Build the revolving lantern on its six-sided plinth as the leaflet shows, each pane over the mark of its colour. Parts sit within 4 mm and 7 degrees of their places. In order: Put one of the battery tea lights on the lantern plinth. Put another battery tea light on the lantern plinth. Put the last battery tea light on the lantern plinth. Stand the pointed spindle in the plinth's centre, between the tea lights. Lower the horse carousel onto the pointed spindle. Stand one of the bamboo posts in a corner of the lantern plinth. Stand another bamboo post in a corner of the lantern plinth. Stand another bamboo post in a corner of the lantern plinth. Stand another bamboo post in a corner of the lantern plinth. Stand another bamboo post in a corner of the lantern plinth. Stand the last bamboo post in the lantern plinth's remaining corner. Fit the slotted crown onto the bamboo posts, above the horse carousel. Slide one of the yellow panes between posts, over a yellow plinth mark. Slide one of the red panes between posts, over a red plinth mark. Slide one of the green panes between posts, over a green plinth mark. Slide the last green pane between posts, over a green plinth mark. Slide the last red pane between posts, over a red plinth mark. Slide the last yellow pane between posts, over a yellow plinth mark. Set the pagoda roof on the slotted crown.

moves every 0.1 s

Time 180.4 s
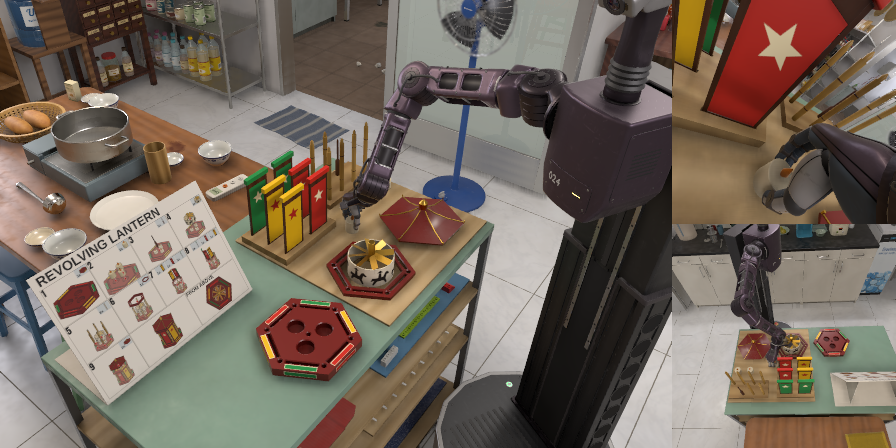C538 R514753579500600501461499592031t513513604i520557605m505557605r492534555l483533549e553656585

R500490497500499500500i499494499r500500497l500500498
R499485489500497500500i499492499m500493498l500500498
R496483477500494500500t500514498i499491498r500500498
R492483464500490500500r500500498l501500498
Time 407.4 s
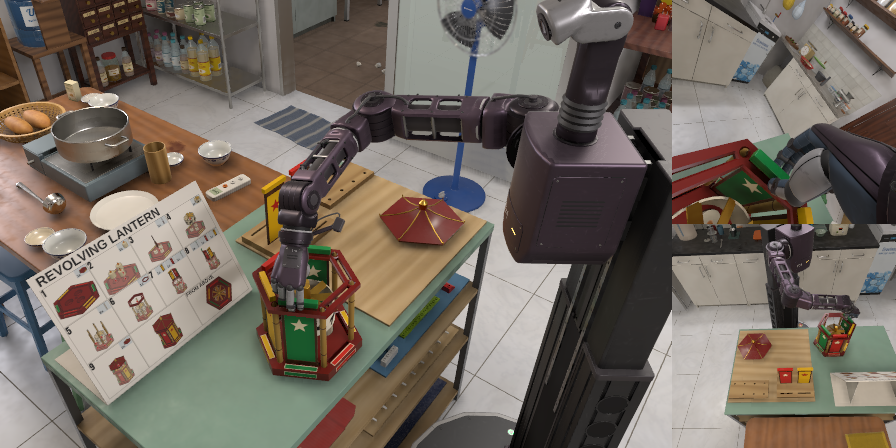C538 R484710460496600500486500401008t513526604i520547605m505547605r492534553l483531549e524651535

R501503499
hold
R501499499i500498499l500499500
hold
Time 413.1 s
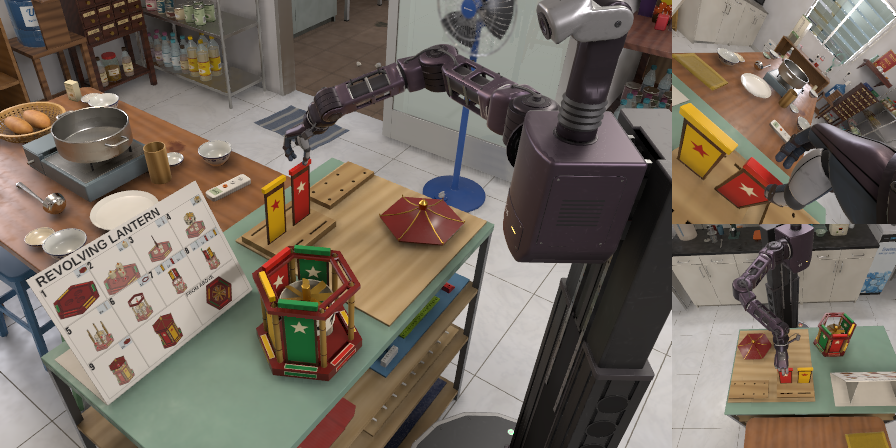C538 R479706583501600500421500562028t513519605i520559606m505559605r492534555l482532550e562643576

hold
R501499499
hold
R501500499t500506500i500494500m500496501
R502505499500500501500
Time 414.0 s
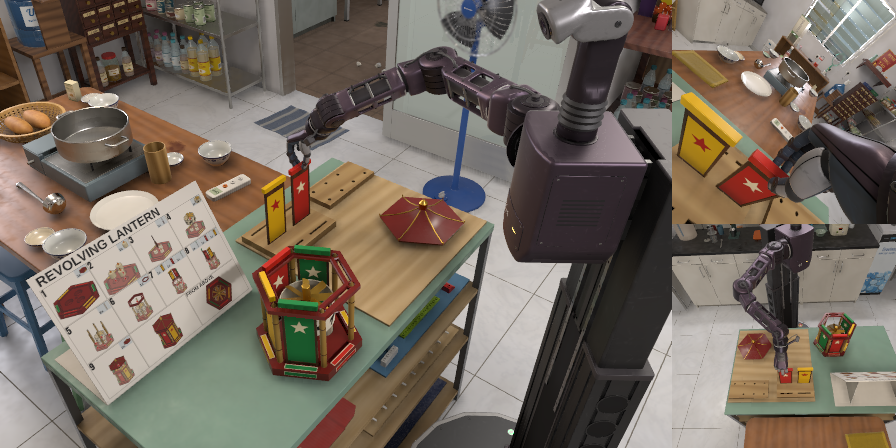C538 R480710584500600500421500562010t513528605i520550606m505551606r492534555l482532550e563644576

R499501499t500501499i500498499m500494499
R499500500t500505499i499497499m500498499
Rt501510497i499496498m500498498r500500499l500501499
R500500500t501512496m500498498r500500497l501500498
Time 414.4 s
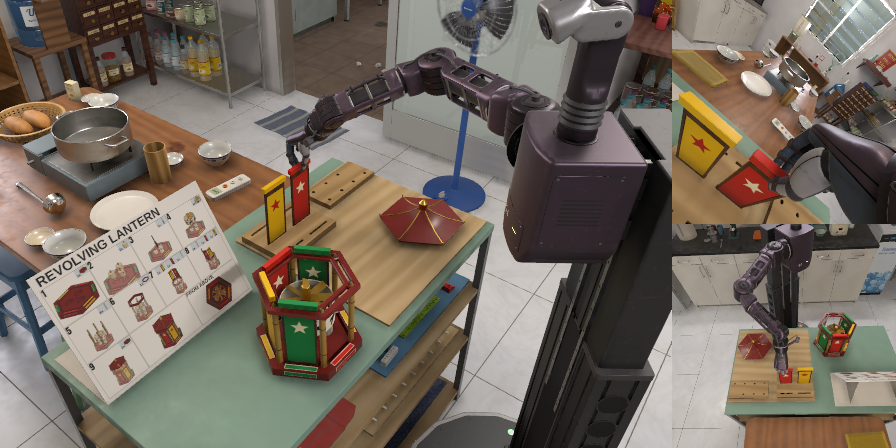C538 R479711584500600500421500562008t513528605i520549606m505549606r492534555l482533549e562644576

Ri499495499l501500498
Rt501509497m500496498r500500498l501500498
Ri499494498r500500498l500500498
hold
Rr500500498l500500498
Rr500500498l501499499
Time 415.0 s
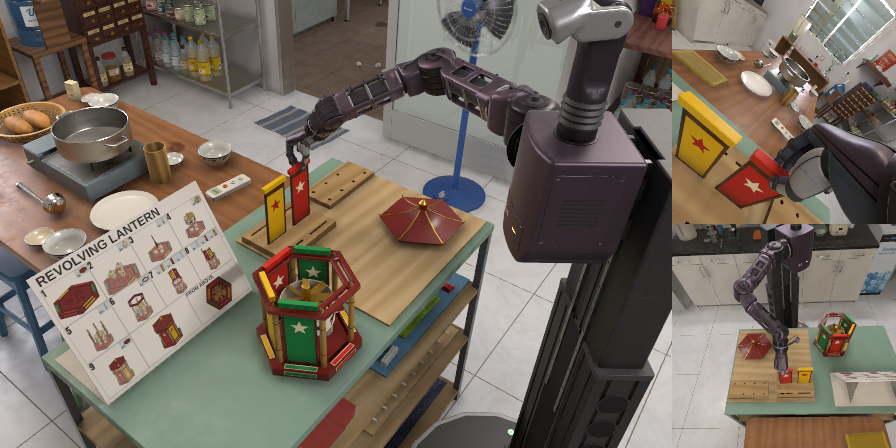C538 R479711584500600500421500562008t513529605i520549606m506550605r492534550l483533545e562644576

Rt500507498i499496499l501499500
hold
R500499499
Rl501500501
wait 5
R501495499
R500490499
R500486499
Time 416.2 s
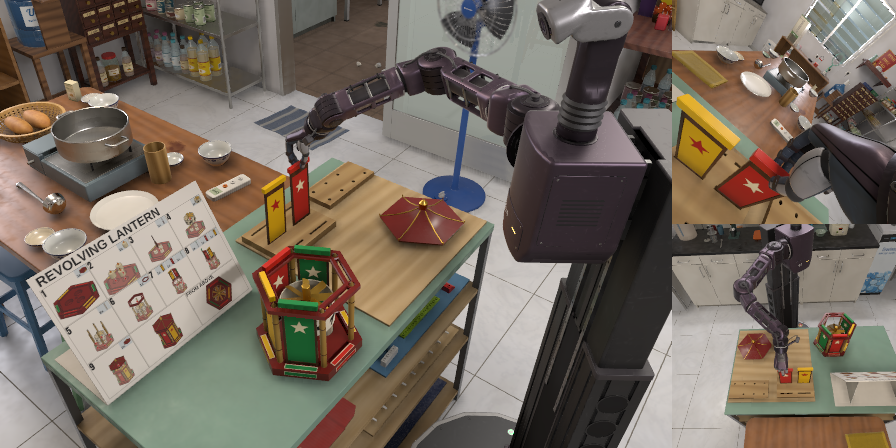C538 R479709584500600500421500562008t513529605i520549606m506550605r492534550l483532546e562644576

R500485499
R501483499
R501478498
R502468496
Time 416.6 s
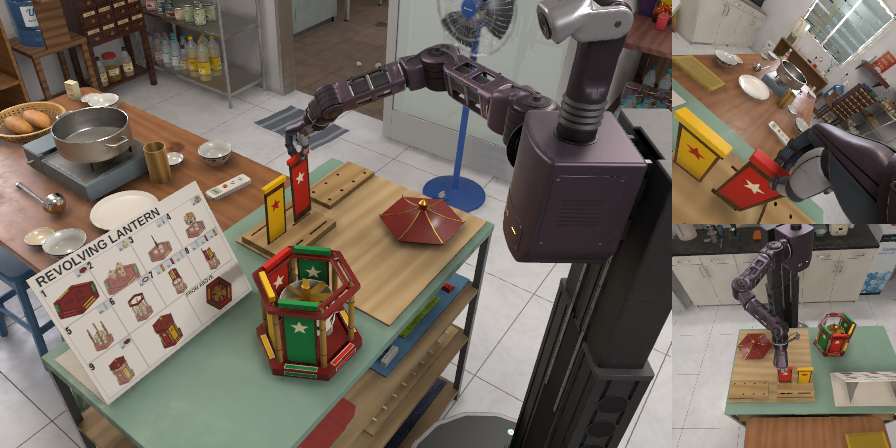C538 R479703584500600500421500562008t513529605i520549606m506550605r492534550l483532546e563642576

R503458492
R507454481e509485503
R511456469e507484502
R514464458
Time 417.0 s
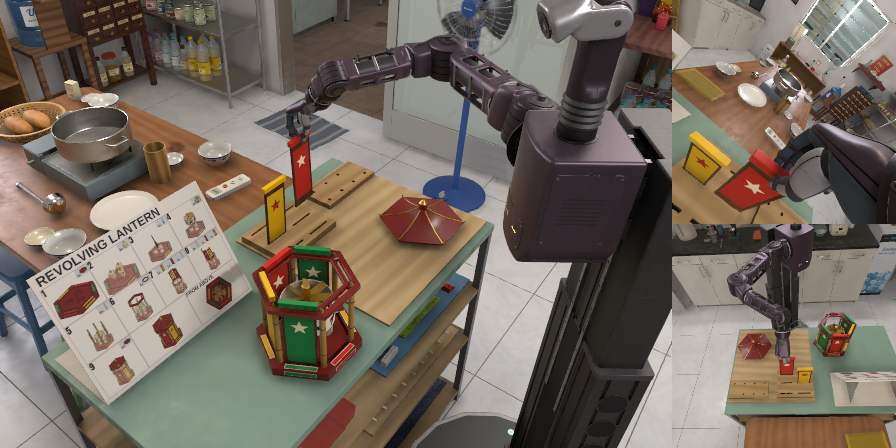C538 R481686577499600500421499562008t513529605i520549606m506550605r492534550l483532546e567636578

R516474451
R516480446e497489498
R515483444e490482494
R513481444e487469490
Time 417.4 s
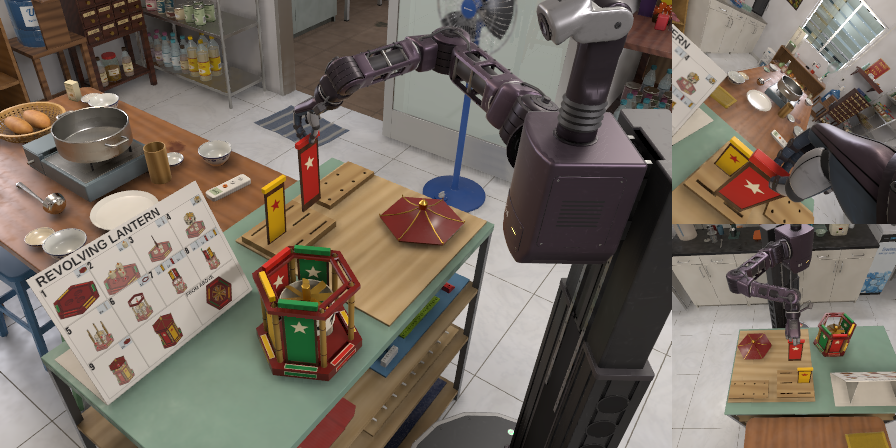C538 R487677557499600501421499562008t513529605i520549606m506550605r492534550l483532546e565632577

R512478444e484457484
R510475446e483450478
R509473447e483450473
R508472447e484449468
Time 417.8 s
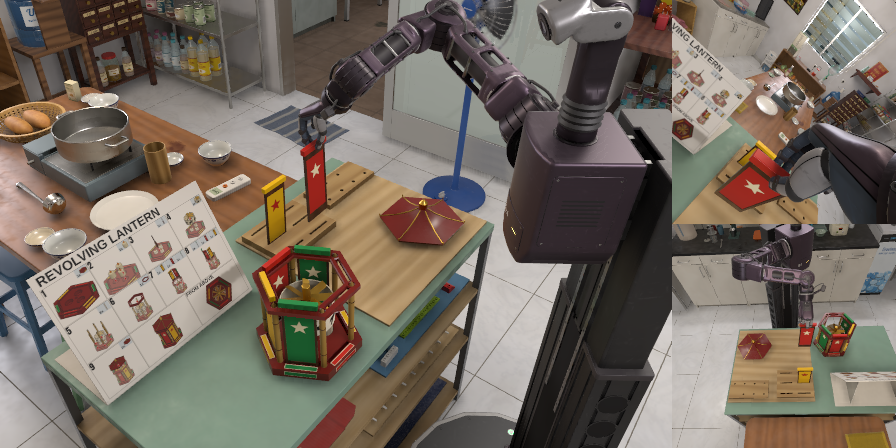C538 R491667536499600501421499562008t513529605i520549606m506550605r492534550l483532546e558613568

R508474447e487449462
R508476446e489448455
R508478444e492449448
R509482443e493457447
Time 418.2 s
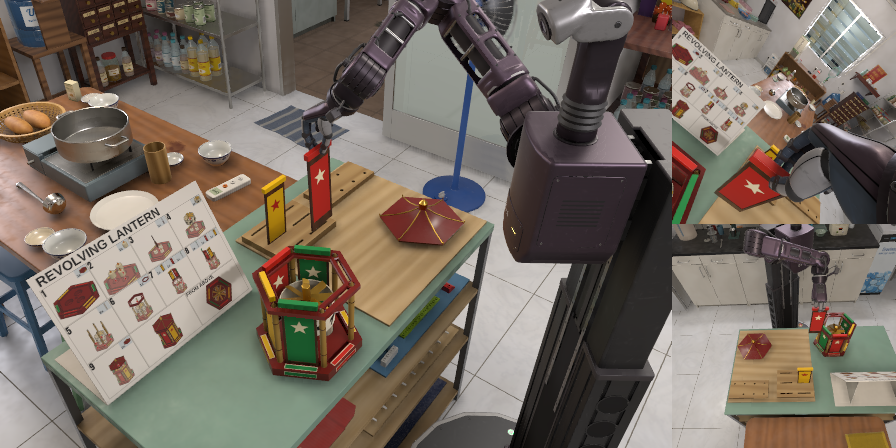C538 R494657515499600500421499562008t513529605i520549606m506550605r492534550l483532546e554592551

R509486442e492469449
R510490441e493474447
R510494442e493480447
R510499443e491488450
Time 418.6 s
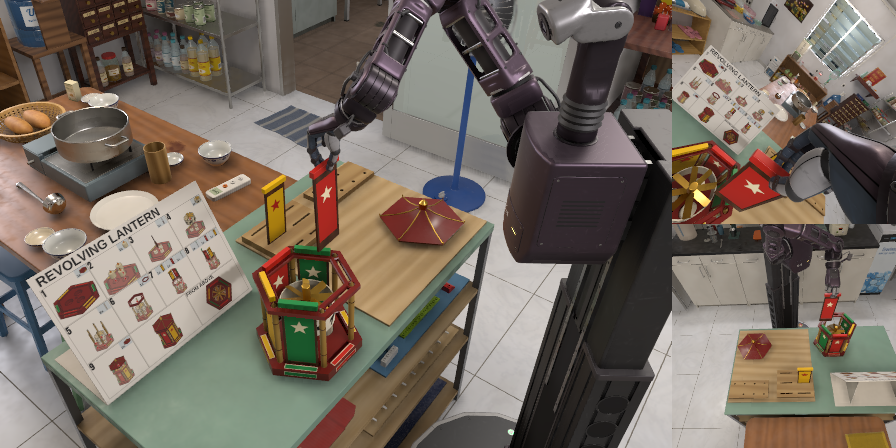C538 R498653492500600501421499562008t513529605i520549606m506550605r492534550l483532546e551581529

R510503444e489495454
R510508451e489500459
R508512460e490503465
R505513474
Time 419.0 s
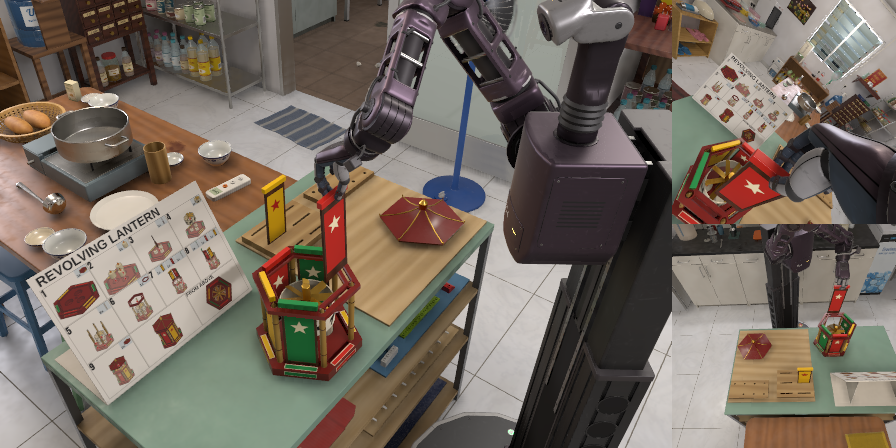C538 R501656472500600501421499562008t513529605i520549606m506550605r492534550l483532546e546580511

R503513485
R502508494
hold
hold
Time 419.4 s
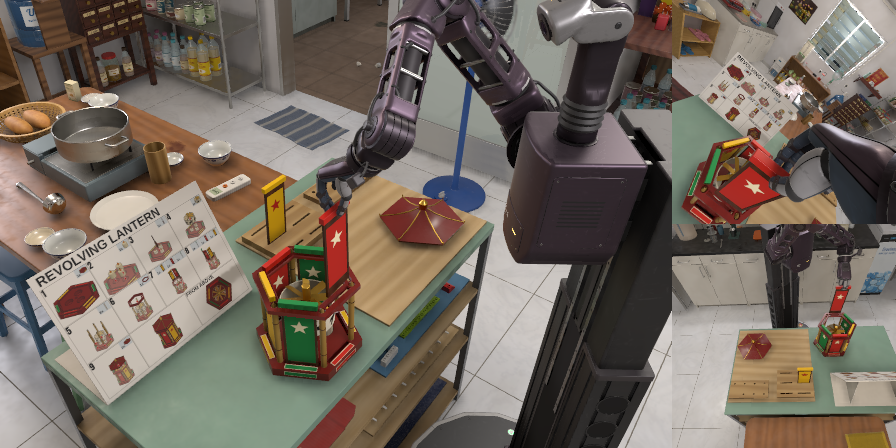C538 R502660468500600500421500562008t513529605i520549606m506550605r492534550l483532546e545581507

hold
hold
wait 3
R500500500
hold
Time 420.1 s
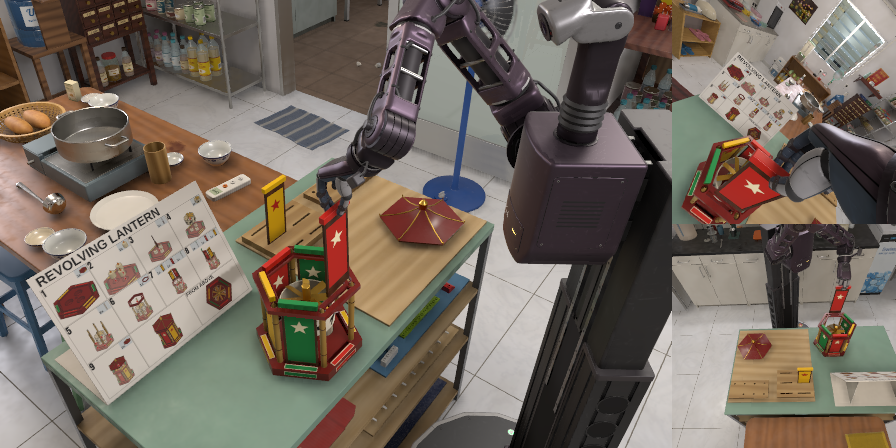C538 R502660469500600500421500562008t513529605i520549606m506550605r492534550l483532546e544581508

hold
hold
R501500498
R502501497499501501500
R503503495499502501500
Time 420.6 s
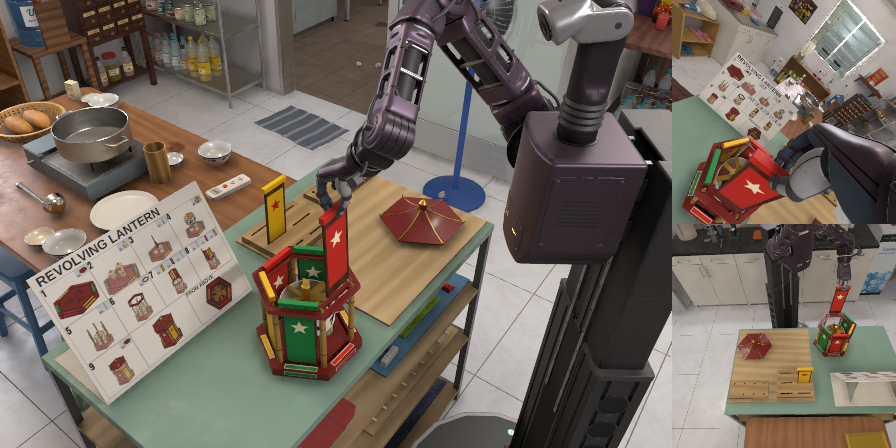C538 R502660468499600500422500562008t513529605i520549606m506550605r492534550l483532546e544582507

R503503495499502502500
R502504496499502502500
R502505499
R502506500
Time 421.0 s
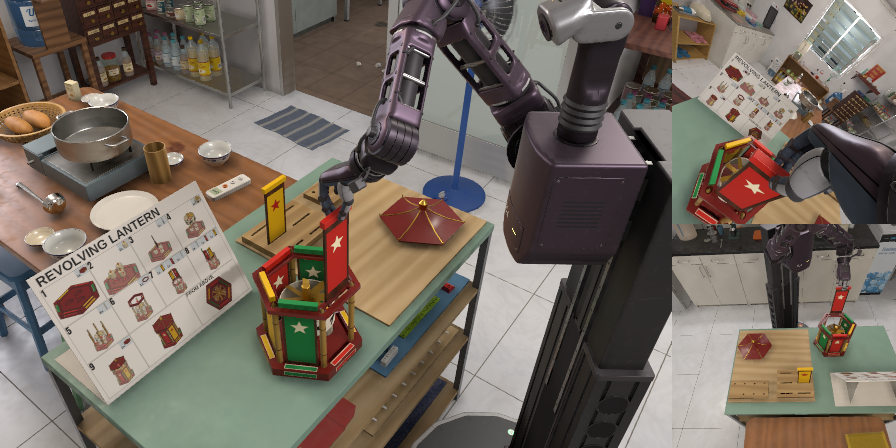C538 R503662467497600498423499564008t513529605i520549606m506550605r492534550l483532546e544582506

R502506500500501500500
R501505499
R501505499
R501504499
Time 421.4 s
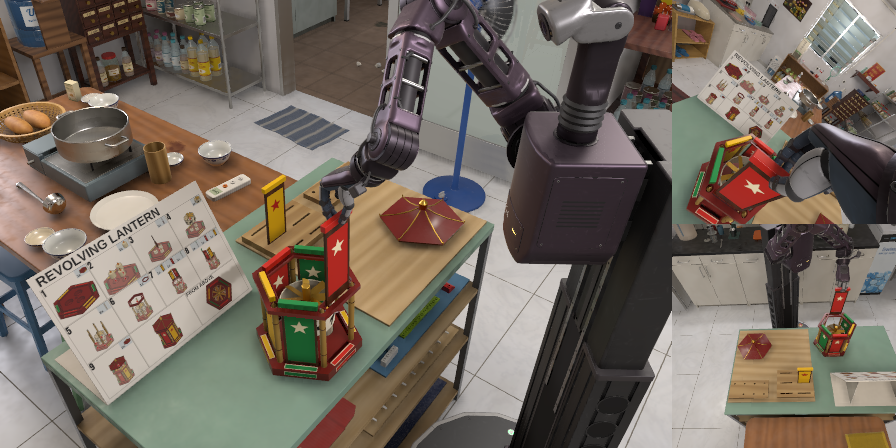C538 R503664467497600498424499565008t513529605i520549606m506550605r492534550l483532546e543583505

R501504500
R500504500
R500505499
R501506499
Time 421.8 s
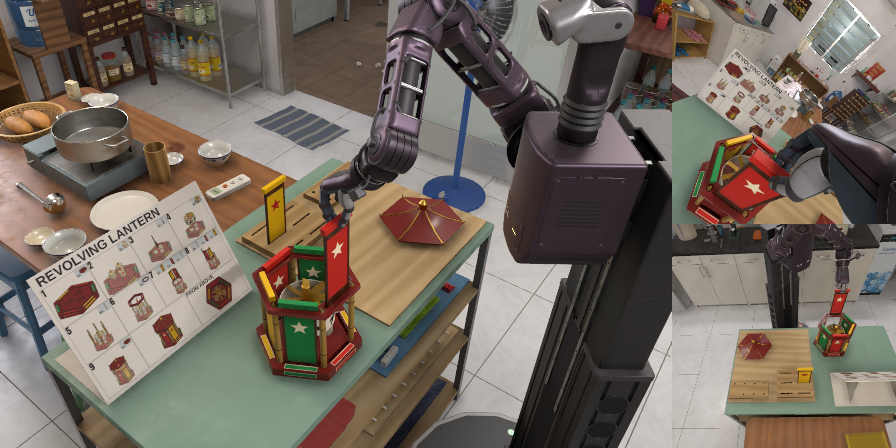C538 R503666467497600498424499565008t513529605i520549606m506550605r492534550l483532546e542583505

R501505499
R501503499
hold
hold
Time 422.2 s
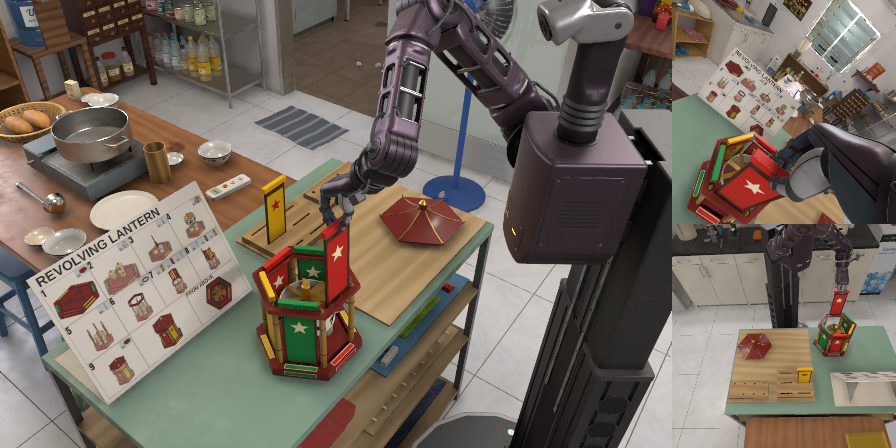C538 R503667467497600498424499565008t513529605i520549606m506550605r492534550l483532546e542584504

hold
R501509499
R501520500
R501533500500499500500
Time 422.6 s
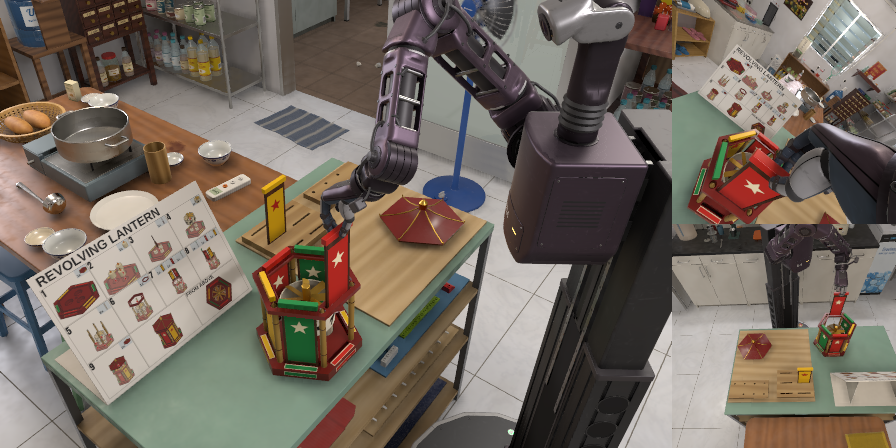C538 R503673468497600498424499565008t513529605i520549606m506550605r492534550l483532546e540586503

R500541500e478525493
R501548500500499501500e470537498
R501550501e469543501
R501548501e474542499
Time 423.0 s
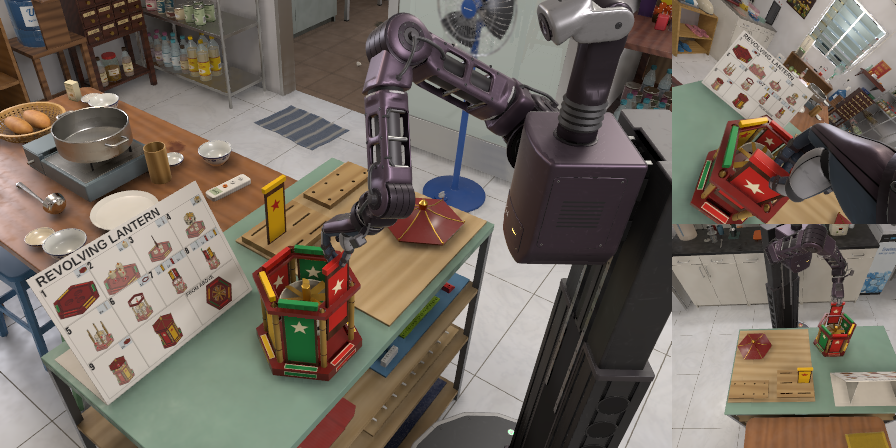C538 R503692468497600498423499564008t513529605i520549606m506550605r492534550l483532546e529599501

R501542500e479540500
R501534500500499500500e484533500
R501524500
R501512500
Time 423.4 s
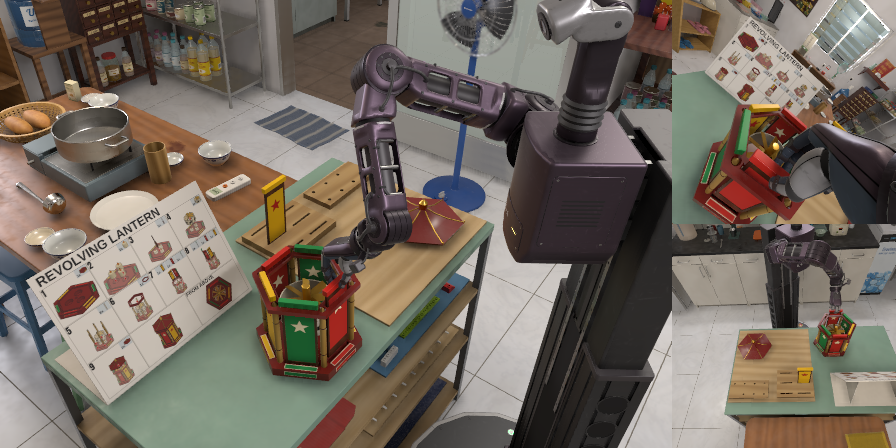C538 R503704468497600498422499563008t513529605i520549606m506550605r492534550l483532546e523612501

hold
R501500499
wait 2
R501500499
R502501499500500501500e498505504
